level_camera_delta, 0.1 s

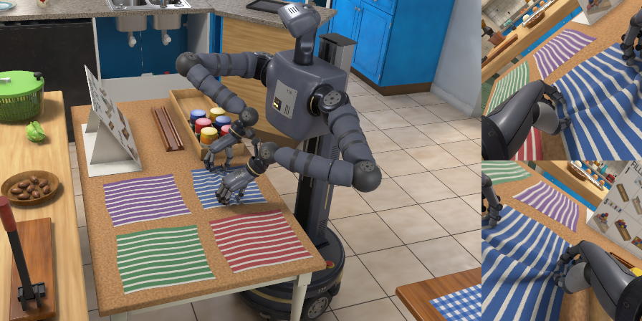R -22 1019 1603, 2 99 -12, -97 -1 -24, 26, tips 16 33 123, 21 66 125, 4 80 125, -12 69 122, -28 71 109. L 24 1019 1424, -4 99 12, 97 1 23, 34, tips 15 -26 124, 21 -70 125, 4 -79 125, -12 -68 122, -28 -70 109. Base. Camera 1035, 3 52 85, 100 -5 0

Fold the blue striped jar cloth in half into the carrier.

R502502500500500499502t499497501i500501500m500495500r500499500l500499500 L502502500500500499499t500501500i500499500m500503500r500500500l500500500 B500500500
